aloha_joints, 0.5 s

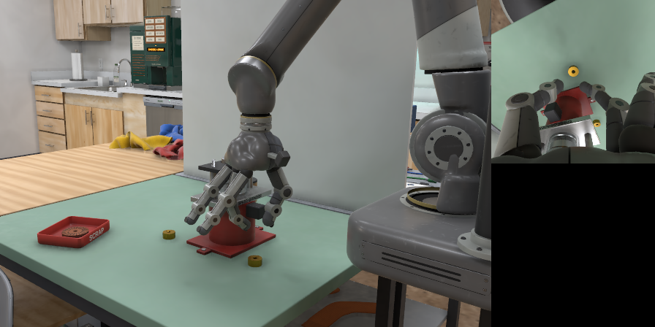R joints -15 4 5 137 -13 45 -60, 382 114 96, 0 -1 -100, 36 93 -1, 29, tips 0 -30 175, 30 122 159, 0 22 176, -30 122 159. Torso joints 688. Camera -218 831 415, 64 -74 -22, -75 -66 1
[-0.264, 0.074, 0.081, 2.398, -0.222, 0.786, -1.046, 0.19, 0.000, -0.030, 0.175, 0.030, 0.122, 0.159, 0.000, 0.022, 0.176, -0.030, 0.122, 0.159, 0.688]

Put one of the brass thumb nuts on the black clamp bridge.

[-0.257, 0.143, 0.088, 2.428, -0.196, 0.662, -1.123, 0.26, 0.000, -0.032, 0.176, 0.030, 0.125, 0.157, 0.000, 0.030, 0.178, -0.030, 0.125, 0.157, 0.688]
